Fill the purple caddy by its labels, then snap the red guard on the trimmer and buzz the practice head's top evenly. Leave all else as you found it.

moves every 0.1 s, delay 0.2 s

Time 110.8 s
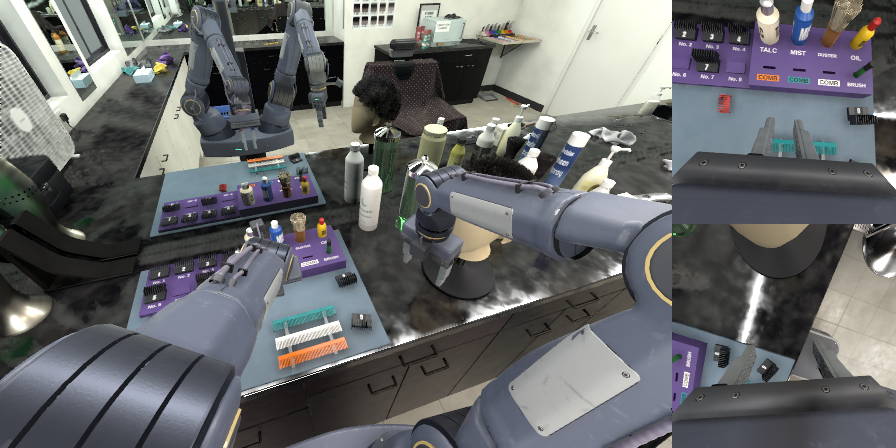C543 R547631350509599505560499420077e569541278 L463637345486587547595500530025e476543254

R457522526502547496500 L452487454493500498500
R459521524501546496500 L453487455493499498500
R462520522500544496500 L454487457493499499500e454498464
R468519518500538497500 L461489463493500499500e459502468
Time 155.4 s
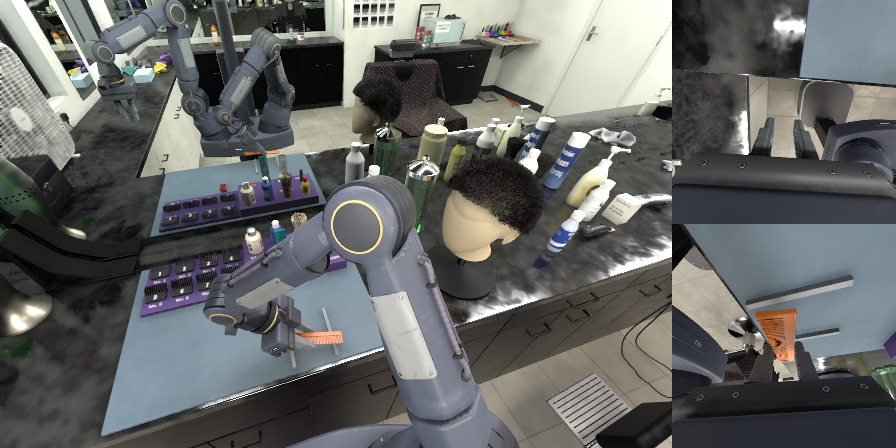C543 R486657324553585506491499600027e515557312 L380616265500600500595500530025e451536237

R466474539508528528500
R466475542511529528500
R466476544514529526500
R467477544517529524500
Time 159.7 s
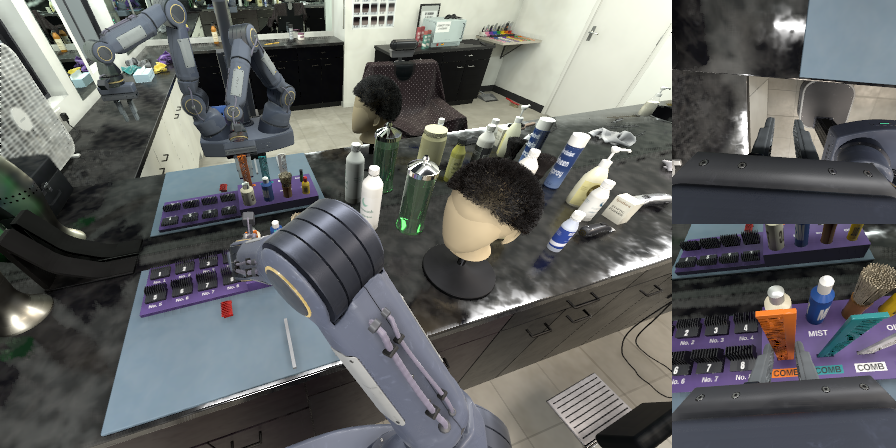C543 R447649376478571567595500531027e498555292 L380616265500600500595500530025e451536237

hold
hold
hold
R501500499500500500512
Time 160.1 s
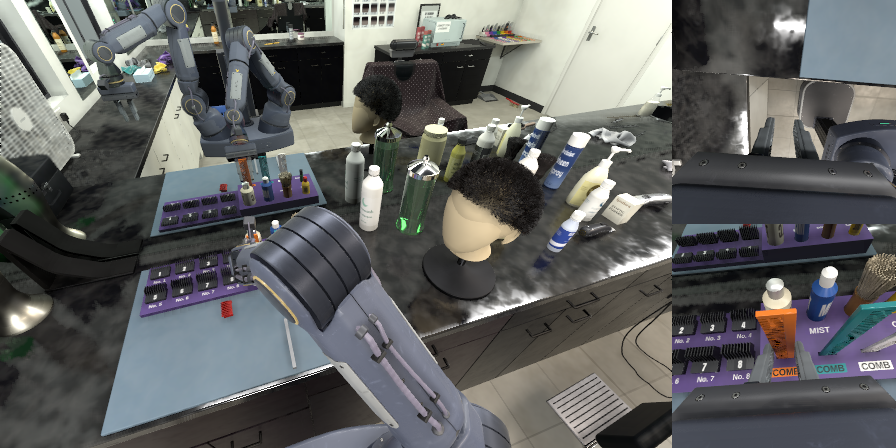C543 R447651376479571567595500531027e496556292 L380616265500600500595500530025e451536237

hold
hold
hold
hold
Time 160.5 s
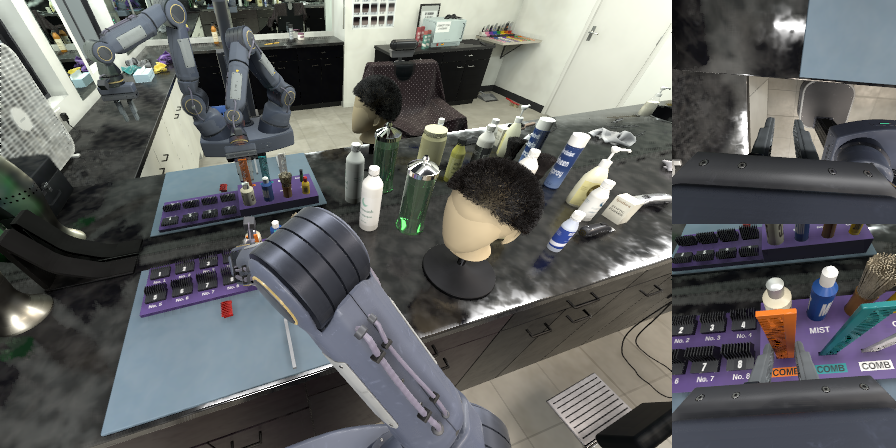C543 R447652376479571567595500531027e496556292 L380616265500600500595500530025e451536237

hold
R502497498
R505488490
R510479480499500500500 L503500501500499500500
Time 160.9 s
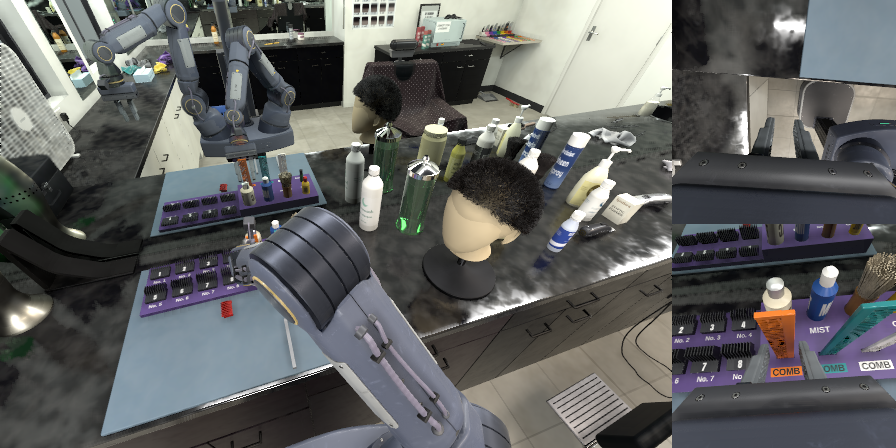C543 R447651376479571567595500531039e496556292 L380616265500600500595500530025e451536237

R524475474495500499500 L510504511501493501500
R538475471491500498500 L517510524502485501500
R550480475490500497500 L525514536503480502500
R557483477489500496500 L530518544504477502506
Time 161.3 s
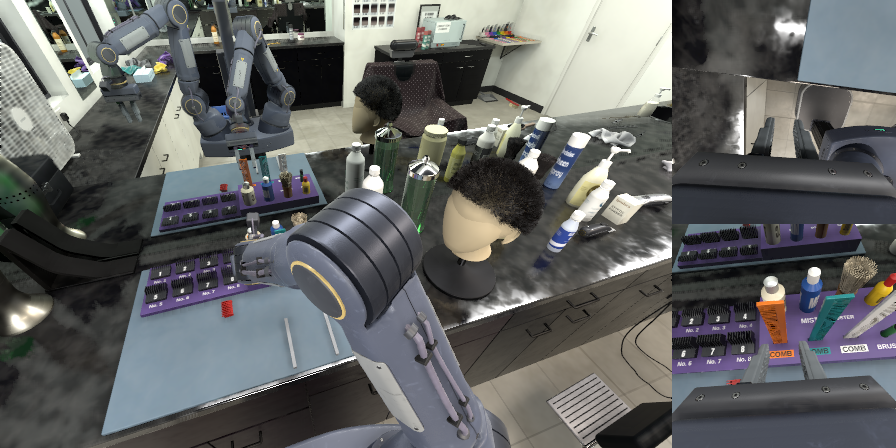C543 R454643367479574563595500531039e506549289 L383617269500600501593500537025e452536238

R560485478489500496500 L533519549504475502500
R561486479490501497500 L533520550504474503514
R561487479491501497500 L533521550503475503500
R561487480491500497500 L533521550503475503510
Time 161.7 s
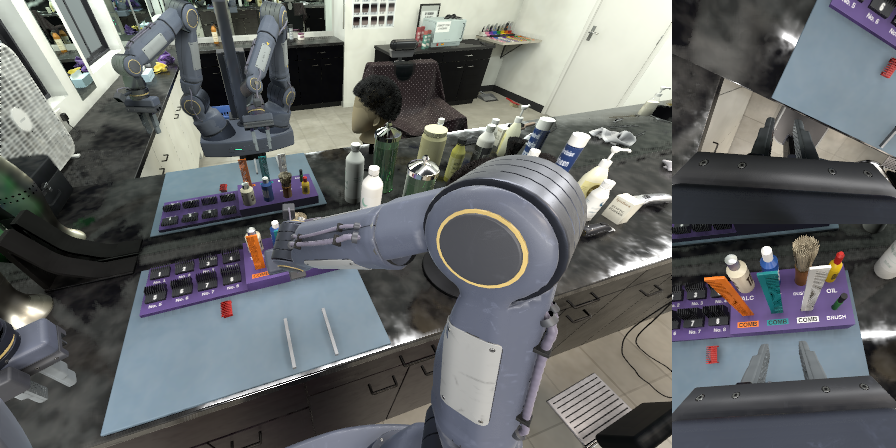C543 R478635358483584551595500531039e534540289 L395625289495600505574500567030e459537247

R560488481491500497500 L532520550503476503500
R560489481491500497500 L532520549503476504503
R560488481490500497500 L532522549503475504500
R561488482490501497500 L531523549503475504500
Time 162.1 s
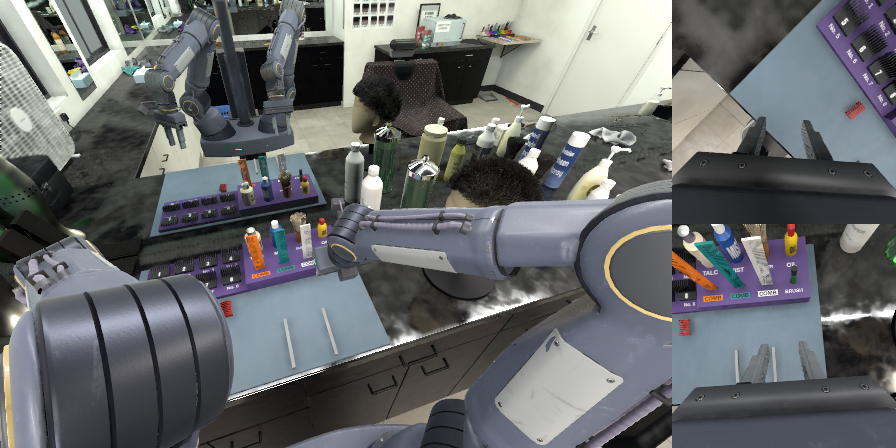C543 R503630350487591540595500531039e559539281 L408635311488599504545501589051e472545264

R560489482491501496500 L530524547502475504500
R561488481491500496500 L530526548502473504500
R561488481491500497500 L527527545501473504500e523551533
R560489482491501497500 L523528538501474504500
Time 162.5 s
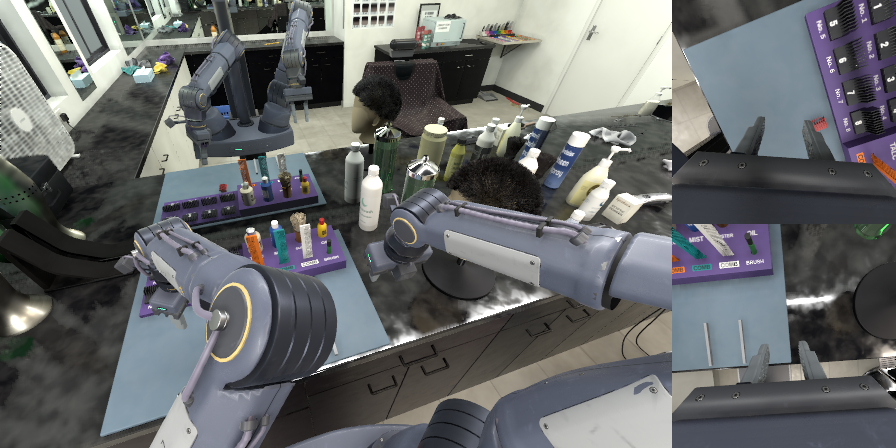C543 R530625342491596528595500531039e576542267 L422646332480598500507501600051e487562280

R559489482491501496500 L515528526501477503500
R560488482490500496500 L507526515500482502500
R557488483491500497500e506506487 L501514506500491502500
R554489483491501497500e504504491 L500504501501497501500
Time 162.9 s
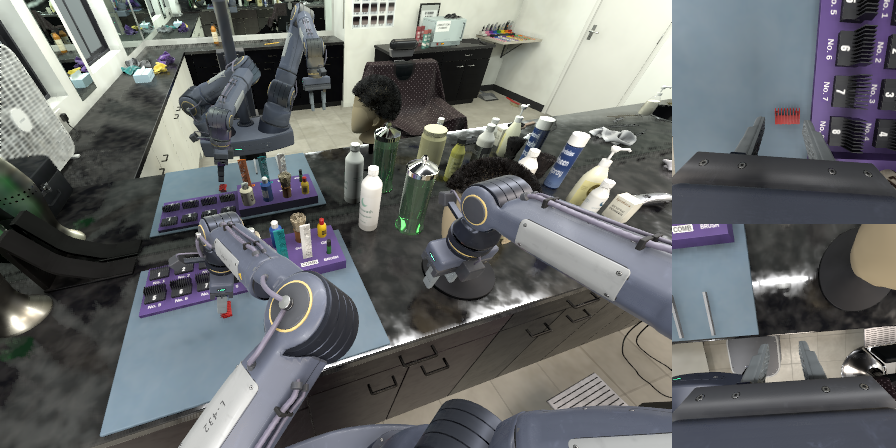C543 R555621335495599515595500531039e585547255 L430659346476597492470501595051e494582293

R546491485492501497500e500501496
R534493489493500497500 L499499499
R518495493
R505498497
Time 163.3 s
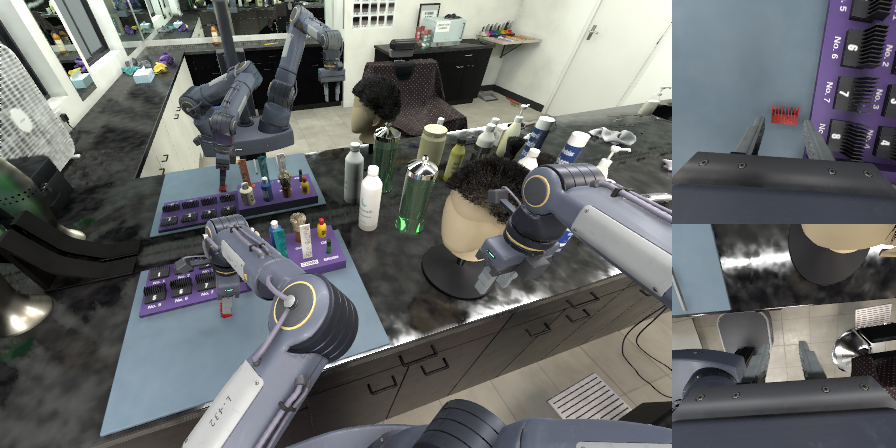C543 R577617329498600503595501530039e587549250 L430661348475596491465500594051e494586295

hold
hold
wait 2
R498499498 L498499499
R497499498
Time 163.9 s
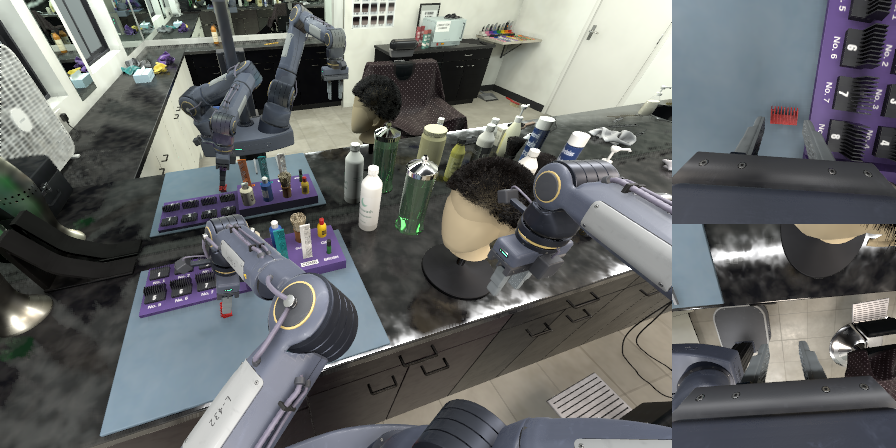C543 R580616328499600500595501530039e586549250 L430661348475597491465500594051e494586295

L498499498
hold
hold
L498505499
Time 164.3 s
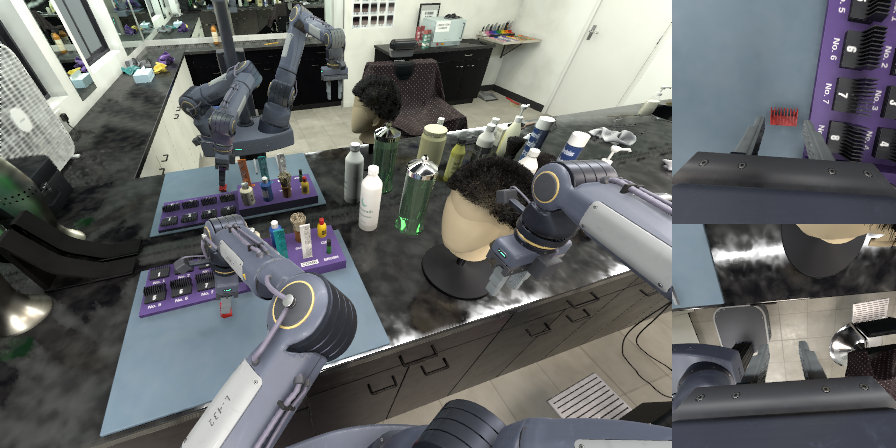C543 R580616328499600500595501530039e586549250 L430661347475597491465500594051e494586295

L497511498500500499500
L496514498
L496513498
L496513497
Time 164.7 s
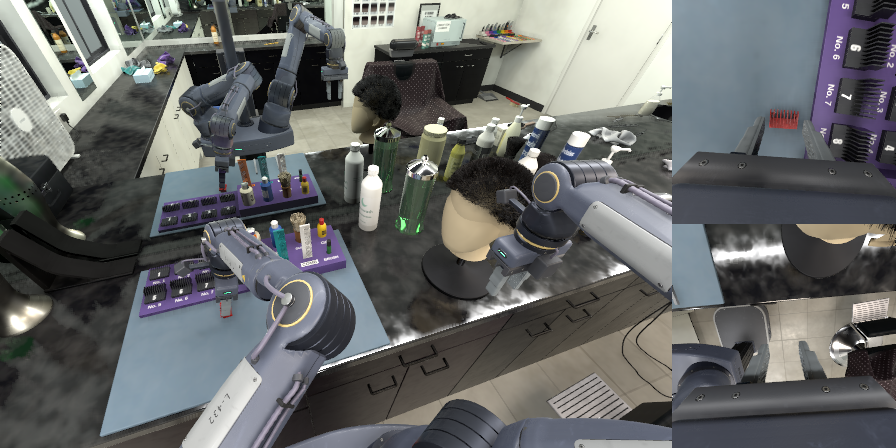C543 R580616328499600500595501530039e586549250 L429664347476597491465500594051e493587296

L496511497e501509504
L498506498e501507503
L499502499
hold
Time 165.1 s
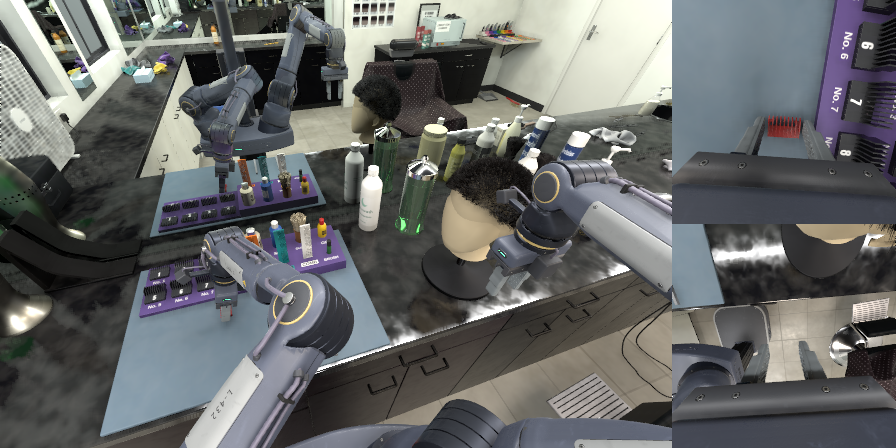C543 R580616328499600500595501530039e586549250 L427670347476597491465500594051e493590297

L499499499500500500488
hold
hold
hold
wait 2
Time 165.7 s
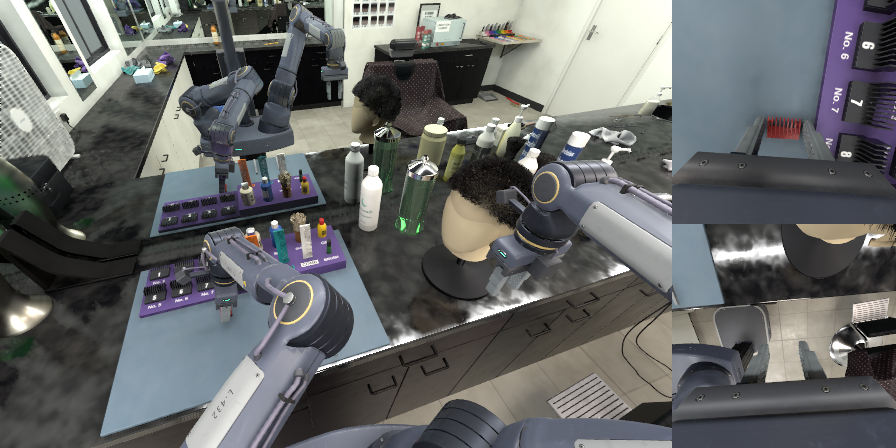C543 R580616328499600500595501530039e586549250 L427670347476597491465500594047e493590298

hold
L500500499500500500495
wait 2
L499485497500504500500
L498469494500510499500
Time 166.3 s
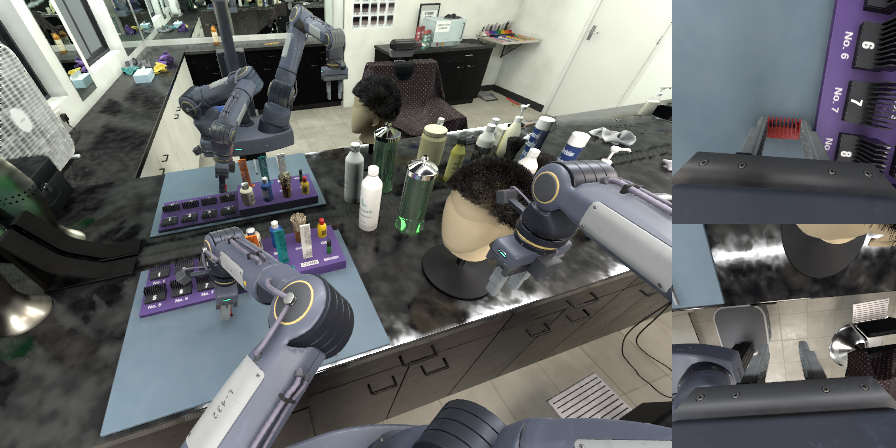C543 R580616328499600500595501530039e586549250 L427670347476597491465500594043e493590298

L495459481500522499500
L493457468500533499500e502452464
L491457458500538498500e497446455
L490459453500538498500
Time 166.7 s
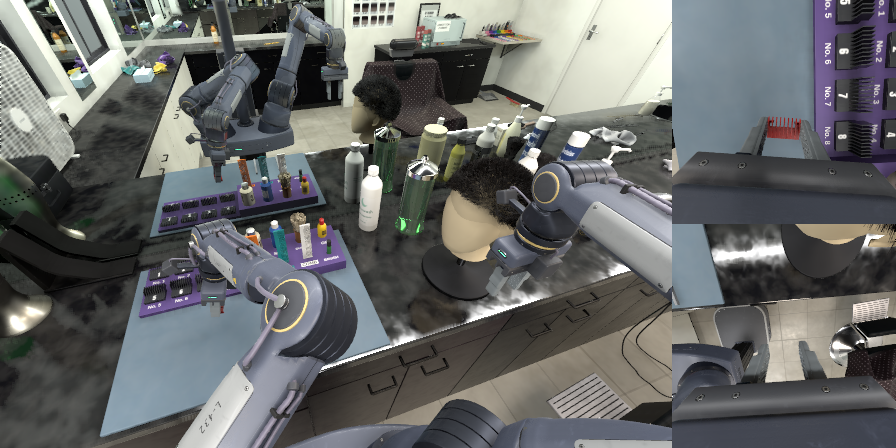C543 R580616328499600500595501530039e586549250 L426657341476597497489500599043e493580292

L489462451499537499500
L490464449498536499500
L490465449498535499500
L490465448499535499500e472468431
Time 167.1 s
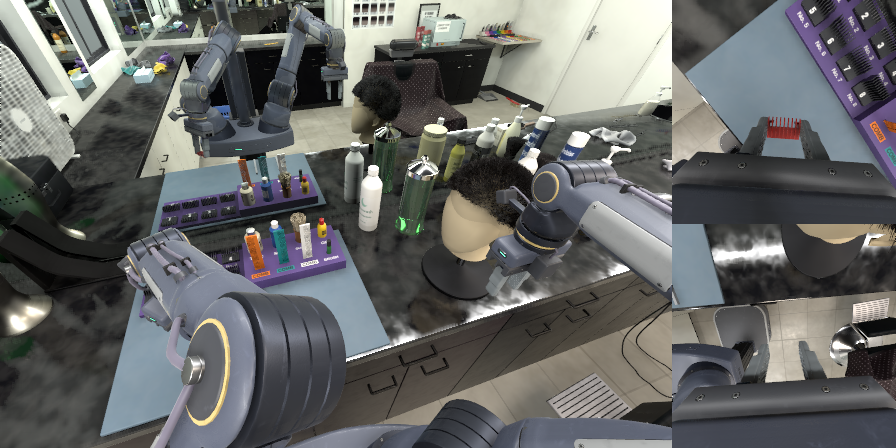C543 R580616328499600500595501530039e586549250 L422639321480598510545500590043e489556269

L490466447498535500500
L490467447498535500500
L490469449498534500500e487498445
L490471451497532500500e506505467
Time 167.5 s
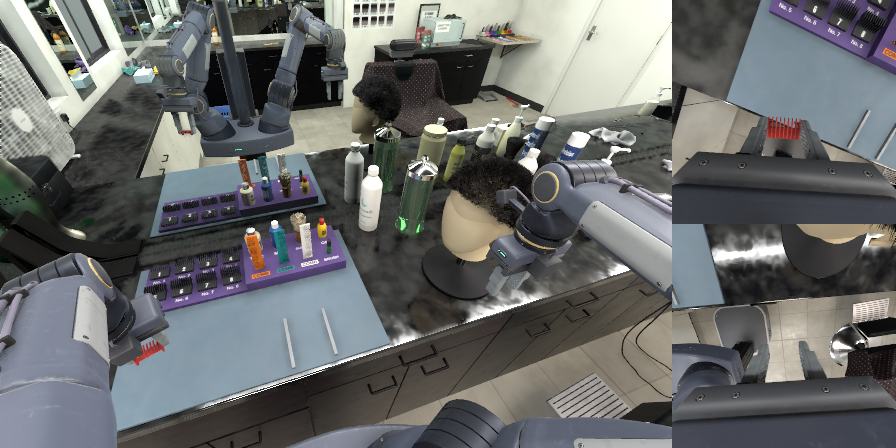C543 R580616328499600500595501530039e586549251 L419624299489598517584500554043e476541238

L492474460497527500500e516508488
L494478471498522500500e515506498
L496487484499512500500e509503501
hold
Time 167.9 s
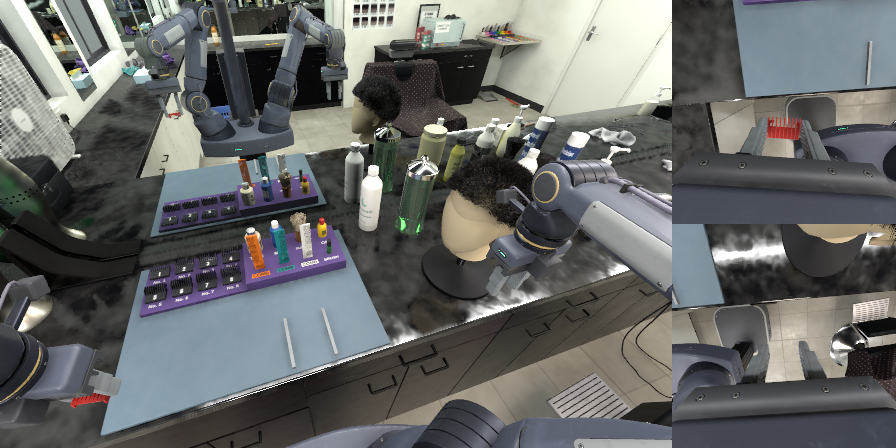C543 R580616328499600500595501530039e586549251 L416613281498598518599500511043e476541222

hold
L499499500500500501500
hold
Le495499493
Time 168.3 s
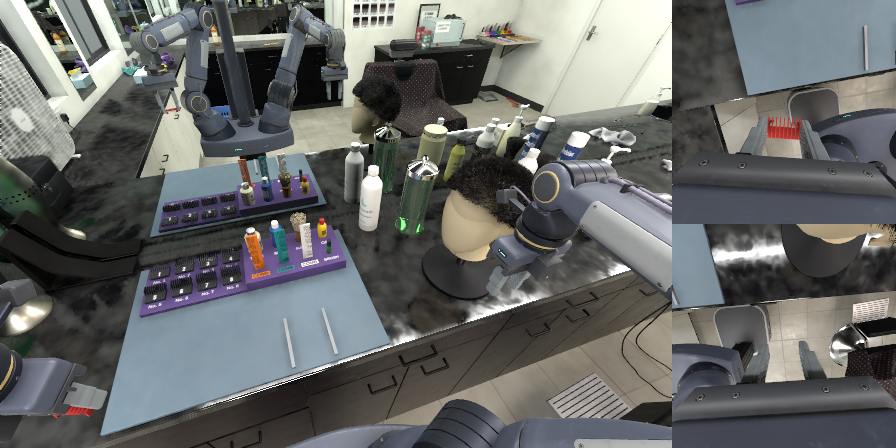C543 R580616328499600500595501530039e586549250 L415611278500599517600500505043e478542222

Le491498489
hold
hold
hold
